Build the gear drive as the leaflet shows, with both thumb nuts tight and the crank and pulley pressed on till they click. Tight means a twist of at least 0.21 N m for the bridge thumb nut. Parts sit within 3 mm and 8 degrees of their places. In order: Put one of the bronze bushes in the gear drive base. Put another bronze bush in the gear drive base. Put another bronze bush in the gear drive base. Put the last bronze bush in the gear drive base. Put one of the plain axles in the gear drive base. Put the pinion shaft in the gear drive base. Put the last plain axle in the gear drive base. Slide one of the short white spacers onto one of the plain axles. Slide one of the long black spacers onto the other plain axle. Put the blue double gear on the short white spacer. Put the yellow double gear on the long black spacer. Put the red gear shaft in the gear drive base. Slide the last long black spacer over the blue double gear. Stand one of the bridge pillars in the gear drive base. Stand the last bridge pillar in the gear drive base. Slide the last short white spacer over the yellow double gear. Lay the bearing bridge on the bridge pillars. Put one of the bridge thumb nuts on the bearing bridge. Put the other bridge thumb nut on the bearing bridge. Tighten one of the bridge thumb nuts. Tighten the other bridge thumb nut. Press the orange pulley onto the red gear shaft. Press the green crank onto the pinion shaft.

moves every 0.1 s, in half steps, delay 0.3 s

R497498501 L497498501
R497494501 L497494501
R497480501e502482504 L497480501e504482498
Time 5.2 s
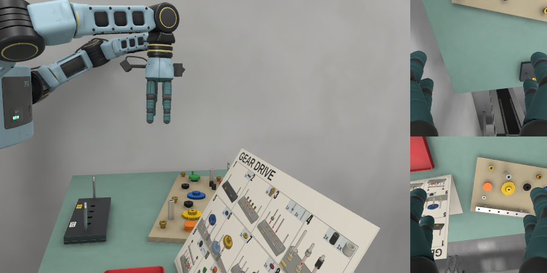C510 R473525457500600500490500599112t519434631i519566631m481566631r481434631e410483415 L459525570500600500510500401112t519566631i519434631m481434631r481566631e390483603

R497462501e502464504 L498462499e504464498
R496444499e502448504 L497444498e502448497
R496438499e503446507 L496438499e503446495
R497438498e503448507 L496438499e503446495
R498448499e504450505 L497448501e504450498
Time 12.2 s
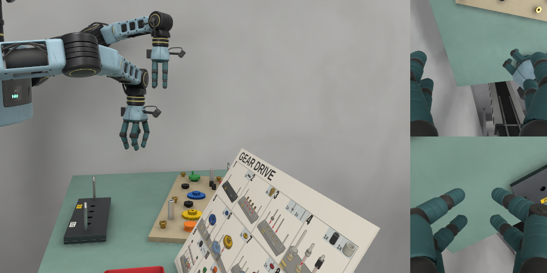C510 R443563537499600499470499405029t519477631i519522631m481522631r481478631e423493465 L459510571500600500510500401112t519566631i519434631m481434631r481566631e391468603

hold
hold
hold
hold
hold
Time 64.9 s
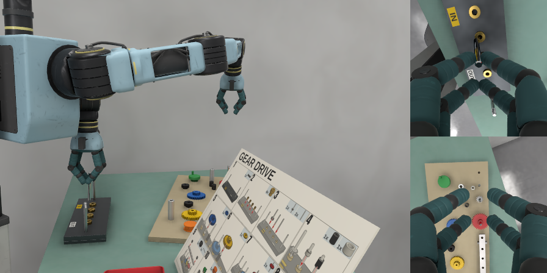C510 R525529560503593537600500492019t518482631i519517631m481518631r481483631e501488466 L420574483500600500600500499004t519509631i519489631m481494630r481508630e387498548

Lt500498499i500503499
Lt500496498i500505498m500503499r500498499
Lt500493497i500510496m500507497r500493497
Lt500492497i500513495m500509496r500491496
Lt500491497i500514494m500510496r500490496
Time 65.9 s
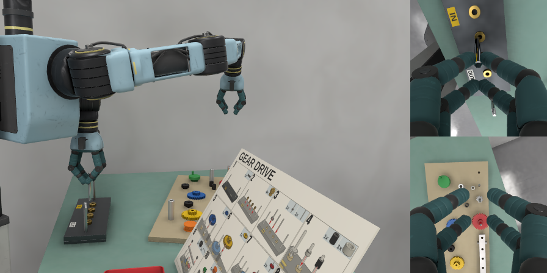C510 R525530560503593537600500492019t518482631i519517631m481518631r481483631e501488466 L420575483500600500600500499003t519509631i519490631m481495629r481506629e387498548

R500660500 L498520499t500497499i500505498
R499656502 L497516501t500496499i500507498m500503499r500497499
R497634501 L497512501t500492497i500512495m500508497r500492497
R496604499 L496508499t500491496i500514494m500510496r500490496
R497560498 L497504498t500493497i500512495m500508497r500493497
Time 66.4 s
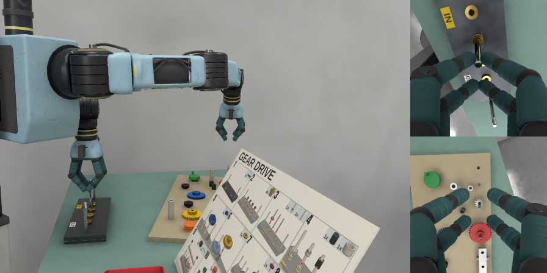C510 R525557560503593537600500492019t518482631i519517631m481518631r481483631e502498466 L421580483502600501600498499004t519510631i519489630m481494629r481507629e388500547

L497502498t500495498i500509496m500505498r500495498
Li500508496m500503498r500497498
Lt500496499i500507497m500502499r500498499
Lt500497499i500506498
R498502499 L497502501t500496498i500507497r500497499
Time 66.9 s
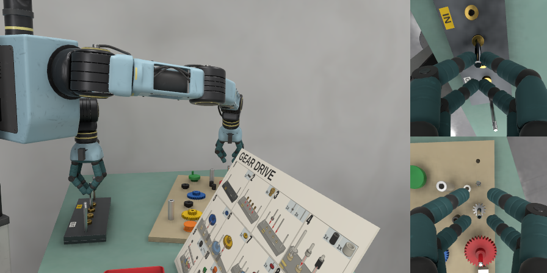C510 R525574561503593537600500492019t518482631i519517631m481518631r481483631e501507468 L421582483502600501600498499003t519509631i519490631m481494630r481507629e388501547

R498514499 L498514499
R497530498 L498522499i500506497r500498499
R497544498 L498522499t500495498i500508497m500504498r500496498
R497548498t500506500i500496500m500495500r500504500 L497514501t500496499i500506498m500503499r500497499
R497536498 Lt500499500i500502500m500501500r500499500
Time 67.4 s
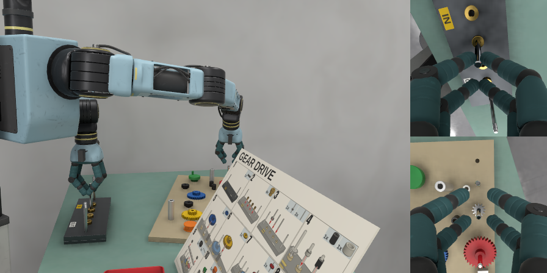C510 R525575561503593537600500491019t518482631i519517631m481518631r481483631e501508468 L421583483502600501600498499004t519509631i519489631m481494630r481507629e388502547

R497520498t500506499i500496500m500495500r500504500 Lt500502500i500499500m500498500r500502500
R497506498t500504499i500496500m500495500r500504500 Lt500504500i500497500m500496500r500504500
Rt500501500i500498500m500498500r500502500 Lt500506500i500494500m500493500r500506500
Rt500503499i500495498m500495498r500505498 Lt500505500m500493501r500506501
Rt501500500i500499500m500499500r500501500 L498494499i500498500m500494501r500505501
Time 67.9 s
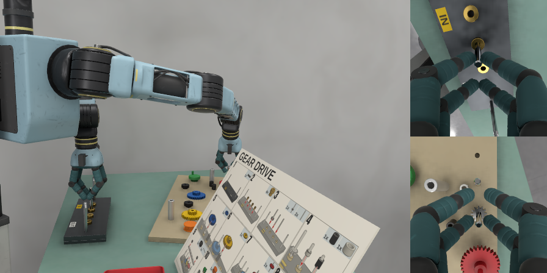C510 R525583560503593537600500492010t518488631i519514631m481513631r481486631e500512470 L421586483502600501600498499006t519510631i519488631m481493630r481508630e389503546

Rt500504499i500494498m500493498r500506498 L498478499m500496501
Rt500507497i500490496m500488495r500512495 L498458499r500502501
Rt500509496i500487494m500484493r500515493 L497436501
Rt500506497i500491495m500486493r500514494 L494424508
R497492498t500499501i500501501m500496499r500503499 L487420537r500501500
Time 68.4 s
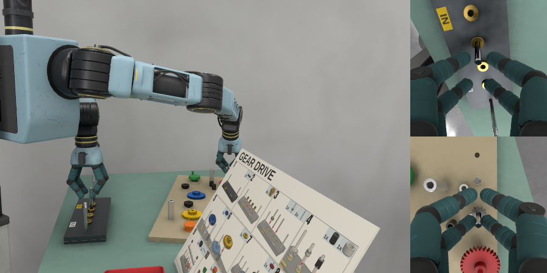C510 R525584560503593537600500492002t519491630i519509630m481510631r481489631e500512470 L421585483502600501600498499017t519516631i519483631m481485631r481515630e388503547

R496484499t500497501i500502501m500497499 L480430573
R496468499 L469448610499500502500
R491452496500502500500t500498501i500502501m500500501r500502500 L462468631
R474434485500512500500i500502502m500500501e520458470 L460484642501500503500
R449428468500524500500m500499500e527444456 L459494643
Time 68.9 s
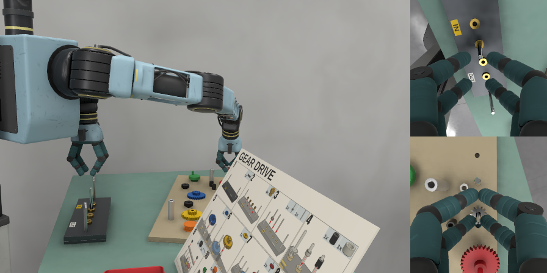C510 R525583560503593537600500492000t519492630i519507629m481510631r481489631e500512469 L419568491503600501600497499016t519516631i519484631m481484631r481517631e382495552

R413440446500542500500i500501501r500503500 L461500643
R382458428500556500500 L460504642501500503500
R363476417499564502500m500497498 L460514645
R360484415499568502500 L460522637
R358490417499570502500r500503499 L467534613503500502500
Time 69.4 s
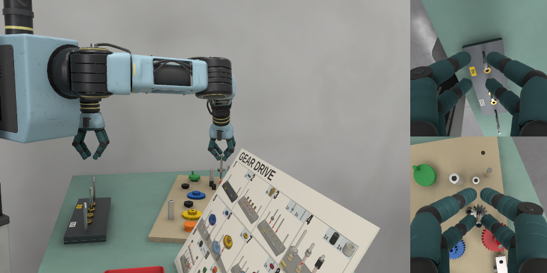C510 R516570555510593537597499475003t519490631i519510631m481511632r481489631e504502461 L412565521502600500600498499016t519516631i519484631m481484631r481517631e354492565

R360494418499570502500 L476536583
R360496415499570502500m500497499 L486528546
R361498416497568501500m500496499e481494557
R361500416497568501500r500504499e472498573
R361502416497568501500e461504587
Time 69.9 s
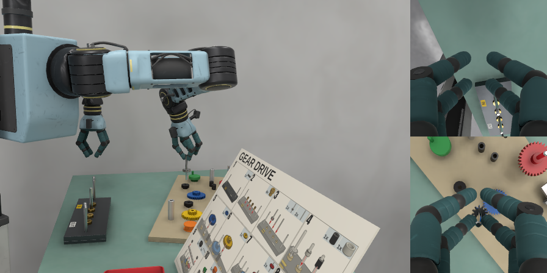C510 R486567537526592528573500431003t519490631i519510631m481511631r481489632e506497455 L405571546500600500600500499016t519516631i519484631m481484631r481517631e335495566

R360504415497570501500m500496498r500504498e450512596
R360506415497570501500
R361506416497570501500m500495498r500504498
R361510416499570502500e417518598 Le500498500
R361516416499568502500e401504597
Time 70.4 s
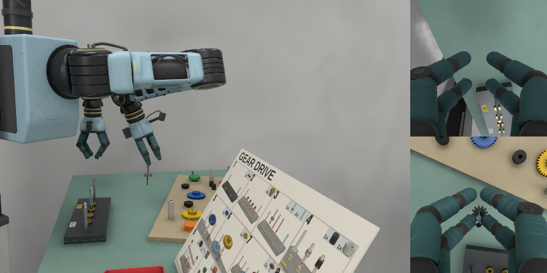C510 R457568519536592512530501405003t519490631i519510631m481511631r481490632e500497470 L405572547500600500600500499016t519516631i519484631m481484631r481517631e334496566

R372524421497564501500e402498584 L499498497
R398532436497552501500r500505498
R431536456497536501500m500495498
R465526474499520502500
R486514485m500494498
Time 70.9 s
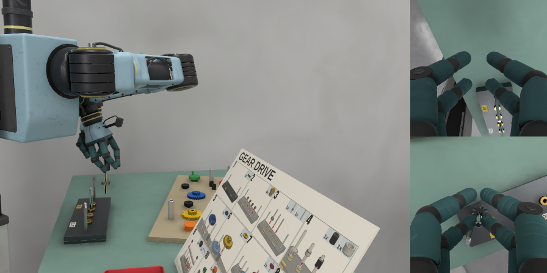C510 R431570503538593495485501401003t519490631i519510631m481510631r481490631e482500491 L405572547500600501600500499016t519516631i519484631m481484631r481517631e334495566

hold
hold
hold
Rr500505497
Rm500494498r500506497
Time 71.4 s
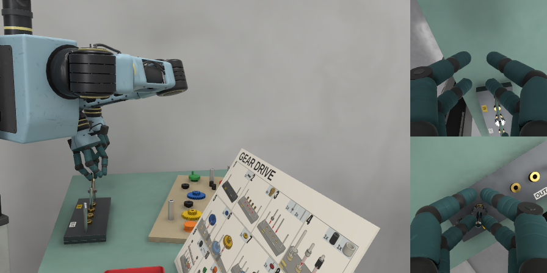C510 R422575497536592489469500405003t519490631i519510631m481510631r481490631e475503496 L405572547500600500600500499016t519516631i519484631m481484631r481517631e334495566

R501500498 L502498497
R504500498
hold
Rr500506498
Rm500493498
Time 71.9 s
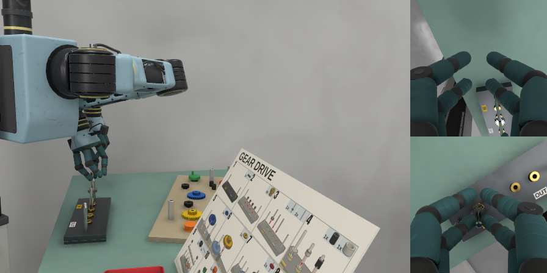C510 R422575497536593488469500405003t519490631i519510631m481510631r481490631e475503495 L405572547500600500600500499016t519516631i519484631m481484631r481517631e334495566

hold
hold
R498504496499500502500r500507498
R498508496496500502500
R497512498
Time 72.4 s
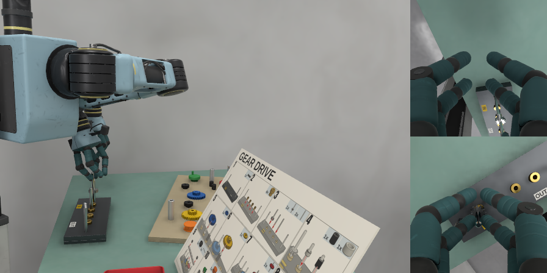C510 R422575497536593488469500405003t519490631i519510631m481510632r481490631e475503495 L405572547500600500600500499016t519516631i519484631m481484631r481517631e334495566

R498512499m500494497
R499510497
R499508497r500508497
R499506497m500493497
hold
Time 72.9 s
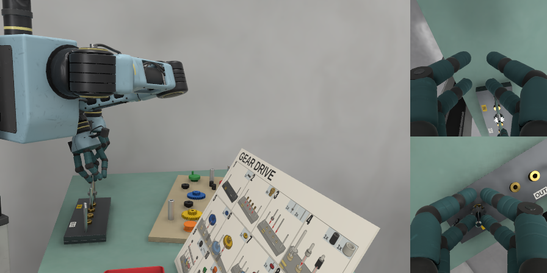C510 R422577497535593487469498405003t519490631i519510631m481510632r481490632e475505495 L405572547500600500600500499016t519516631i519484631m481484631r481517631e334495566

hold
hold
R499512497
R499522497r500508496
R499524497
R499516497t500494500i500506500m500498497r500501497
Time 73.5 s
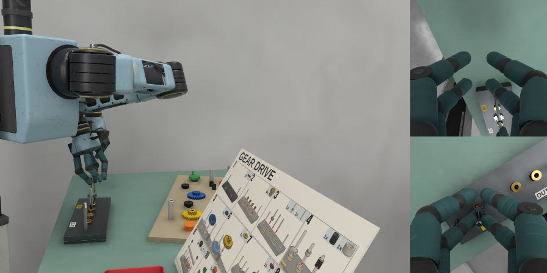C510 R422578497535593487469498405003t519490631i519510631m481510631r481490631e475505495 L405572547500600500600500499016t519516631i519484631m481484631r481517631e334495566

Rt500493500i500507500m500501497r500499497
R501502498m500502497r500498498
Rm500503498r500497499
Rm500503500r500497500
Rm500504502r500496502
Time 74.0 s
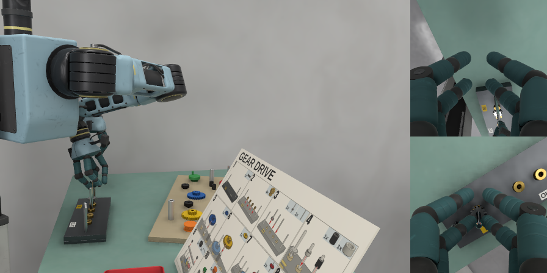C510 R422582497535593487469498405009t519487631i519512631m481511630r481490630e474507496 L405572547500600500600500499016t519516631i519484631m481484631r481517631e334495566

hold
Rm500502502
R499498497t500496500i500504500m500505501r500495501
R499486497
R499470497
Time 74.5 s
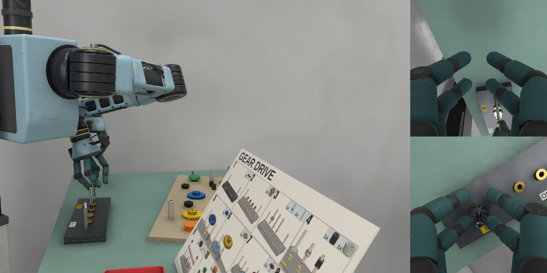C510 R422582497535593487469498405017t519484631i519516631m481515630r481485630e474507496 L405572547500600500600500499016t519516631i519484631m481484631r481517631e334495566

R501454498502500501500
R501446496503500499500
R502460497
R499480497
hold
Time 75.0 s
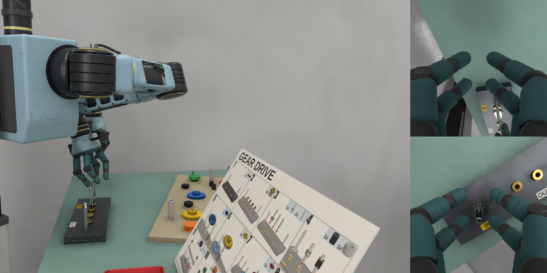C510 R422579497535593487469498405024t519480631i519520631m481520631r481480631e475505495 L405572547500600500600500499016t519516631i519484631m481484631r481517631e334495566

hold
hold
hold
B500500497
B502498489
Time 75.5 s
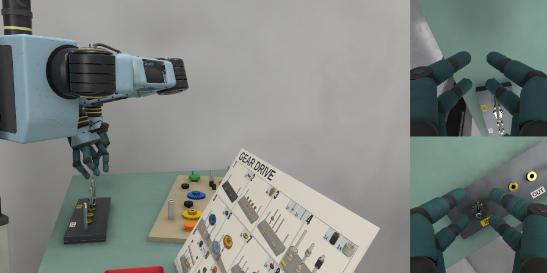C510 R422573497535593488469499405025t519480631i519520631m481520631r481480631e475503495 L405572547500600500600500499016t519516631i519484631m481484631r481517631e334495566

B504496478
L504500498 B506494466
B507492455
B508489444
B510488436
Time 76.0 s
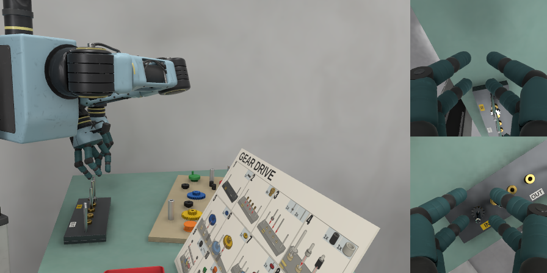C510 R424573496535593487466499406025t519480631i519520631m481520631r481480631e478503493 L408572546500600500600500496016t519516631i519484631m481484631r481517631e339495568

B511487429
B511486423
B512485419
B512485418
B512485419
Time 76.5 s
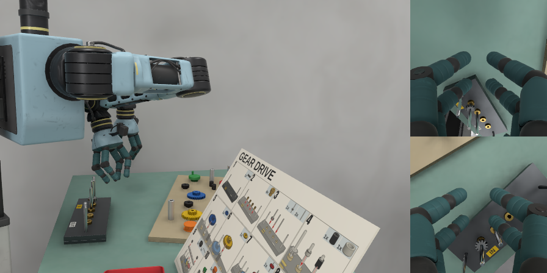C510 R441573486531593479445499416025t519480631i519520631m481520631r481480631e491503473 L438572538500600500596500473016t519516631i519484631m481484631r481517631e370495575

B512485421
B512486425
B511487430
B509488438
R497500498501500498500 B508490447
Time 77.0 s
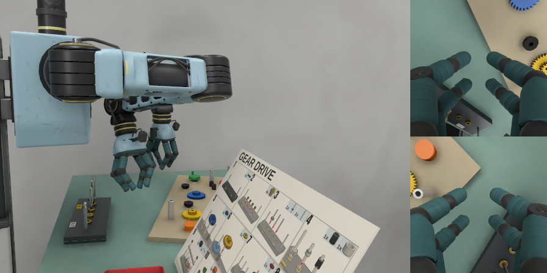C510 R458573467524593471423499436025t519480631i519520631m481520631r481480631e502503441 L470572519500600500584500446016t519516631i519484631m481484631r481517631e416495573

R497500498 B507492457
B505494468
B503497481
B501499492
hold
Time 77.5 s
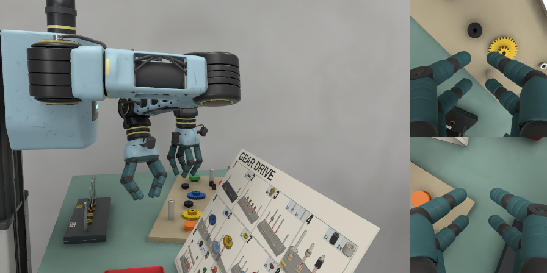C510 R466573452518593467412500452025t519480631i519520631m481520631r481480631e504503416 L488572500500600500572500431016t519516631i519484631m481484631r481517631e448495564

hold
hold
hold
L502496501t500501500i500499500m500498500r500501500
L509484518
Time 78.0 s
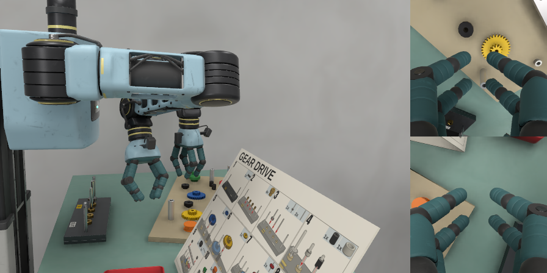C510 R467573451517593467411500454025t519480631i519520631m481520631r481480631e504503412 L490572498500600500570500429016t519516631i519484631m481484631r481517631e453495561

L520472542
L537470578
L551476607
L560484625
L563492632500498500500
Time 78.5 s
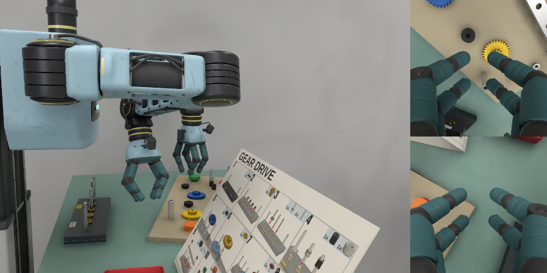C510 R467573450517593467411500454025t519480631i519520631m481520631r481480631e504503412 L492569502500600500570500429018t519517631i519483631m481482631r481518631e451495563

L565498633
L565504633
L563510632e503506499
L564516630503498499500
L563524629
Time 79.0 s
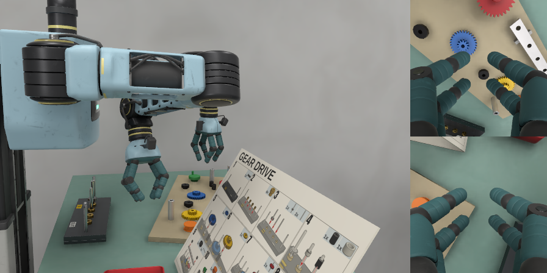C510 R467573451517593467411500454025t519480631i519520631m481520631r481480631e504503412 L506567530500600499571499430018t519517631i519483631m481482631r481518631e442496569

L560534622
L548544600
L536548572
L519536539
hold
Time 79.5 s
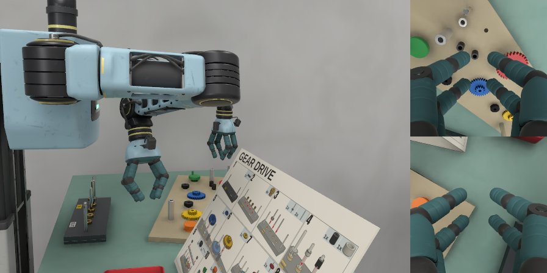C510 R467573451517593467411500454025t519480631i519520631m481520631r481480631e504502412 L520572558499600499572500430018t519517631i519483631m481482631r481518631e445498567

hold
hold
hold
hold
hold
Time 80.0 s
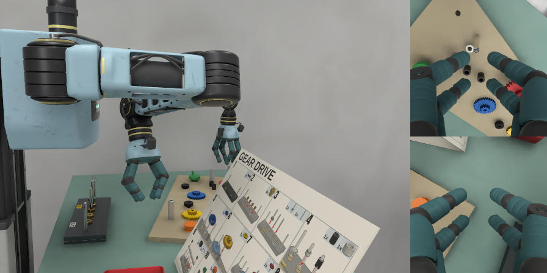C510 R467573451517593467411500454025t519480631i519520631m481520631r481480631e504502412 L523578565500600500572500430018t519517631i519483631m481482631r481518631e449502565

hold
L499498494
hold
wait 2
L498498499
hold
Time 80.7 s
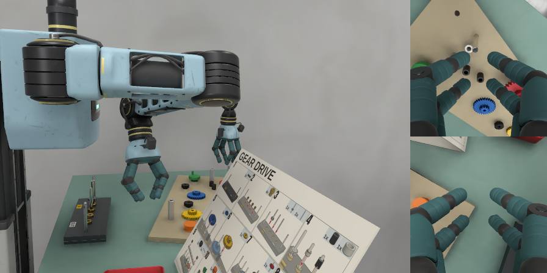C510 R467573451517593467411500454025t519480631i519520631m481520631r481480631e504502412 L523578565500600500572500430018t519517631i519483631m481482631r481518631e449502565

L496504499
L493516503
L492532504
L493546503
L496544499t500495500i500505500m500505500r500495500
L497530498
L498514496t500495500i500505500r500495500
L498504496t500496500i500505500m500505500r500495500
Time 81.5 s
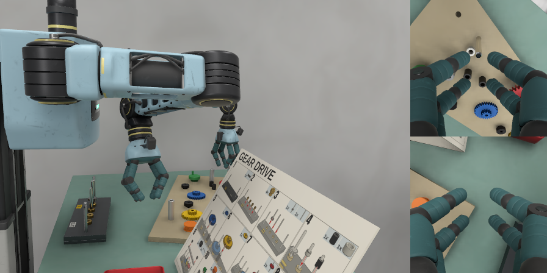C510 R467573451517593467411500454025t519480631i519520631m481520631r481480631e504502412 L523583566500600500572500430018t519517631i519483631m481482631r481518631e449504565

Lt500498499i500503499m500503499r500496499
Lt500494498i500509497m500509497r500491497
Lt500491496i500514494m500513494r500487494
Lt500490496i500515493m500513494r500487494
Lt500490496i500515493m500511495r500489495
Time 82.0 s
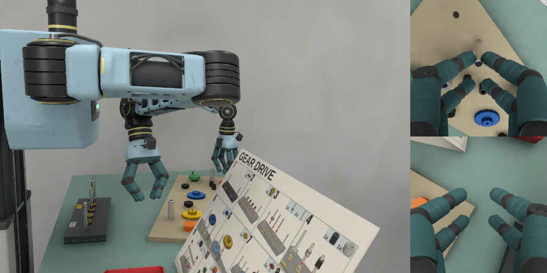C510 R467573451517593467411500454025t519480631i519520631m481520631r481480631e504502412 L522587566500600500572500430006t519511631i519489631m481489631r481511631e450506564

hold
L498496499
L498492499
L498480499
L498462496
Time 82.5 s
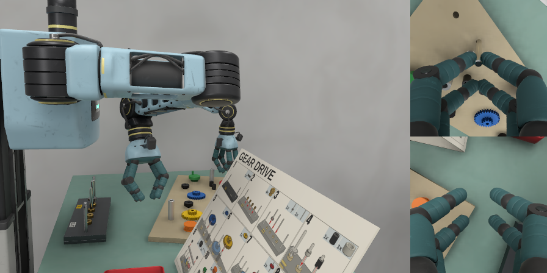C510 R467573451517593467411500454025t519480631i519520631m481520631r481480631e504502412 L522587566500600500572500430003t519509630i519490631m481494629r481505629e450506564

L498440496
L499418497
L495402479
L490392447e488454507
L482402406e491452503
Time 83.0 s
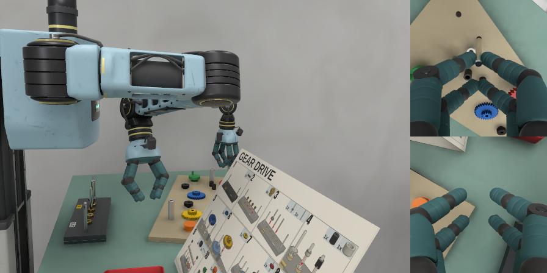C510 R467573451517593467411500454025t519480631i519520631m481520631r481480631e504502412 L522580566500600500572500430003t519509630i519490631m481494629r481505629e449504565

L476422371
L471446346
L471464336
L470478330
L468488329e547482462
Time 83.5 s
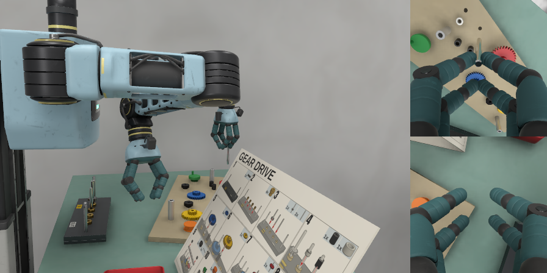C510 R467573451517593467411500454025t519480631i519520631m481520631r481480631e504503412 L520561550501600501572500430003t519509630i519490631m481494629r481505629e445495567

L468502329
L468516329
L474542357
L482578406
L490598454
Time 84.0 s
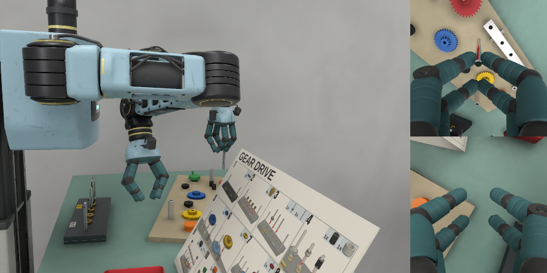C510 R467573451517593467411500454025t519480631i519520631m481520631r481480631e504503412 L514557514500600501572500430003t519509630i519490631m481494629r481505629e452490561

L494596484
L496570495
L497540498
hold
hold
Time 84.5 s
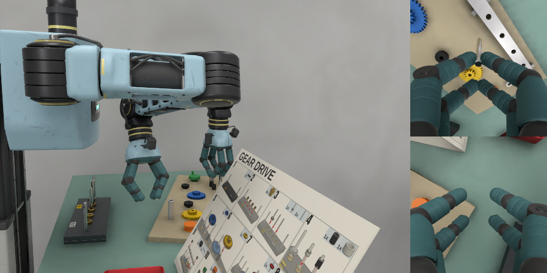C510 R467573451517593467411500454025t519480631i519520631m481520631r481480631e504503412 L511574499499600501572501430003t519509630i519490631m481494629r481505629e462496553

hold
hold
hold
hold
L497498501
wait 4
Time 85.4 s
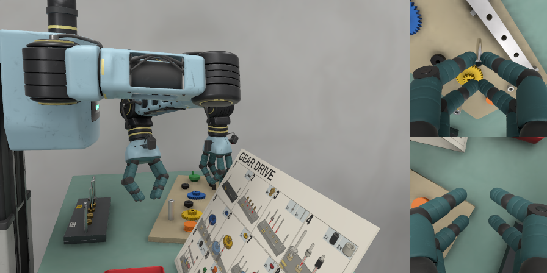C510 R467573451517593467411500454025t519480631i519520631m481520631r481480631e504503412 L511577499500600500572500430003t519509630i519490631m481494629r481505629e462498553

B496503507
B489509521
B481516536
B473522549
B467526561
B462529569
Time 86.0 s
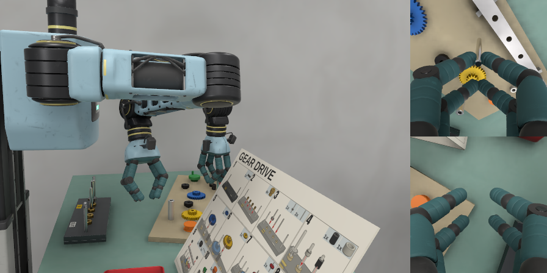C510 R466574452518593468412500452025t519480631i519520631m481520631r481480631e503503415 L508577502499600500573501432003t519509630i519490631m481494629r481505629e457498555

B460531574
B458531576
B459530575
B462529570
B467526562
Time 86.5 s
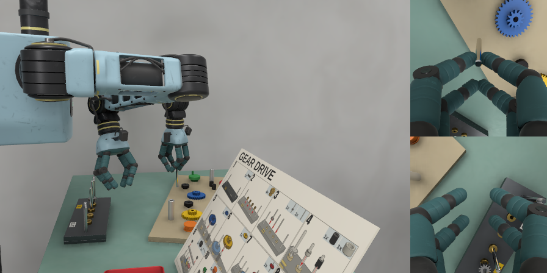C510 R442573474525593472425500434025t519480631i519520631m481520631r481480631e487503445 L472577531500600500586500450003t519509630i519490631m481494629r481505629e412498572

B472522552
B479516539
B488510524
hold
hold
